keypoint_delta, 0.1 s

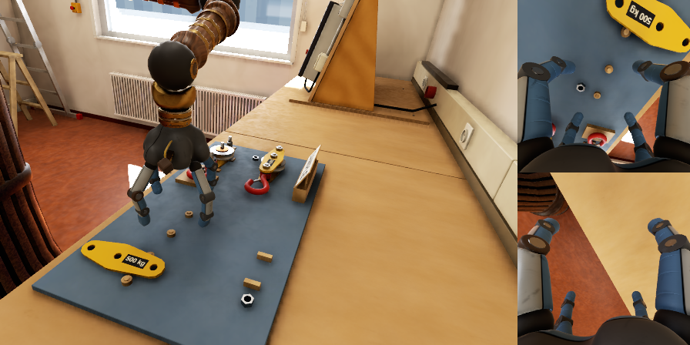R -423 164 -5, 1 100 -1, 2 -1 -100, 195, tips 0 -110 179, 109 0 179, 0 109 179, -109 0 179. L -141 386 568, 0 100 1, -66 0 -75, 141, tips 0 80 179, 79 0 179, 0 -80 179, -79 0 179. Base. Camera 1416, 4 47 88, 100 -8 0

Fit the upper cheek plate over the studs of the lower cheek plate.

R500500500i500500500m500500500 L491503450504499501498499494t500500500i500500500m500499500r500500500 B500500500
